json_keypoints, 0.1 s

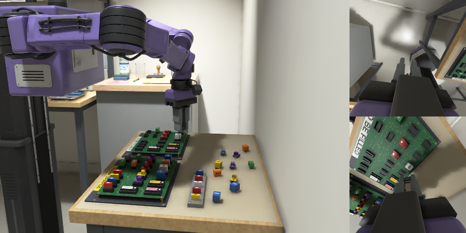R 437 -1 71, 0 0 -100, 65 76 0, 18. L 402 365 127, 0 0 -100, 0 -100 0, 19. Base. Camera 560 -996 357, -14 96 -24, 99 14 -1
{"right": {"points": [437.2, -0.4, 191.4, 425.2, -14.9, 71.4, 449.4, 13.7, 71.4]}, "left": {"points": [401.7, 364.3, 246.8, 402.1, 345.3, 126.8, 402.3, 383.8, 126.9]}, "base": [0.0, 0.0, 0.000]}

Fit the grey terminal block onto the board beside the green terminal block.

{"right": {"points": [369.3, 49.9, 191.9, 366.1, 40.3, 71.9, 372.8, 59.2, 71.9]}, "left": {"points": [401.8, 364.3, 247.4, 402.3, 345.4, 127.4, 402.4, 383.9, 127.5]}}
